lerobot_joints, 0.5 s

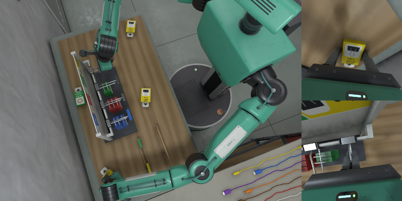R joints 86 45 -83 108 69 -87 67, 634 -212 1055, 35 -4 -94, -10 -99 0, 3. L joints 74 23 -72 39 82 -79 125, 816 278 903, 8 -19 -98, 93 38 0, 68. Torso joints 676. Base. Camera 595 251 2051, -11 -21 -97, -90 44 1
{"right_j1.pos": 86.3, "right_j2.pos": 45.3, "right_j3.pos": -82.7, "right_j4.pos": 107.6, "right_j5.pos": 69.5, "right_j6.pos": -87.2, "right_j7.pos": 67.5, "right_grip.pos": 3, "left_j1.pos": 74.4, "left_j2.pos": 23.3, "left_j3.pos": -72.0, "left_j4.pos": 39.3, "left_j5.pos": 81.8, "left_j6.pos": -79.0, "left_j7.pos": 125.3, "left_grip.pos": 62, "t1.pos": 676.2, "forward.pos": 0.0, "left.pos": 0.0, "turn_left.pos": 0.0}

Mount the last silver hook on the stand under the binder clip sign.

{"right_j1.pos": 86.3, "right_j2.pos": 45.4, "right_j3.pos": -82.7, "right_j4.pos": 107.6, "right_j5.pos": 69.5, "right_j6.pos": -87.2, "right_j7.pos": 67.3, "right_grip.pos": 44, "left_j1.pos": 74.4, "left_j2.pos": 23.3, "left_j3.pos": -72.0, "left_j4.pos": 39.3, "left_j5.pos": 81.8, "left_j6.pos": -79.1, "left_j7.pos": 125.3, "left_grip.pos": 43, "t1.pos": 676.2, "forward.pos": 0.1, "left.pos": 0.2, "turn_left.pos": 0.0}
